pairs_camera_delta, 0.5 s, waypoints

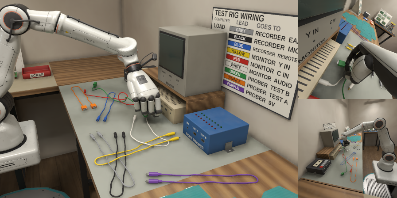R 14 70 1057, 11 88 47, 41 39 -83, 0, tips 24 52 155, 28 72 156, 9 64 90, -15 60 80, -31 59 73. Base. Camera 519, 0 -92 -40

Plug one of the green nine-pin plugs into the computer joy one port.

position x=-11 y=-21 z=+44 rotation rx=-1.4 ry=+2.8 rz=-7.4 thumb thumb_x=+2 thumb_y=+10 thumb_z=-5 index index_x=+1 index_y=-8 index_z=-4 middle middle_x=+0 middle_y=+0 middle_z=+0 ring ring_x=+0 ring_y=+0 ring_z=-1 little little_x=+1 little_y=+0 little_z=+0 | base forward=+0 left=+0 turn_left=+0.0
